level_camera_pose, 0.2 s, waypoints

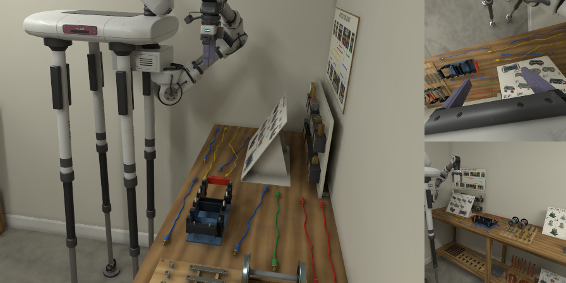R -1 257 1427, 0 100 0, 17 0 98, 110. Base. Camera 717, 1 37 93, 100 -4 0
R500564607500600500517500598110 B500500500

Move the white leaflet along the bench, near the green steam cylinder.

B511531499
